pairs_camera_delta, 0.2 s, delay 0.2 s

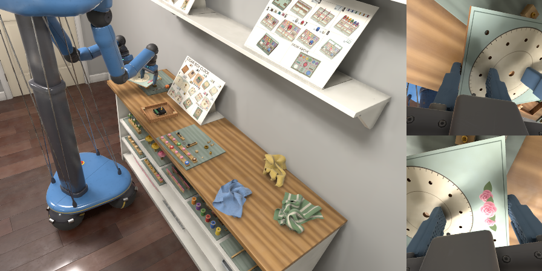R -374 -382 1985, -23 72 65, 86 46 -21, 90. L -503 -434 2028, 21 85 48, 87 6 -49, 38. Base. Camera 1862, 10 -78 -61

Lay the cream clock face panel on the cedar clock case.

R: position x=-2 y=-1 z=+1 rotation rx=+0.3 ry=-0.4 rz=+0.4 grip=-2 | L: position x=+3 y=+1 z=-1 rotation rx=-0.2 ry=+0.4 rz=-0.3 grip=-2 | base forward=+1 left=-7 turn_left=-2.9
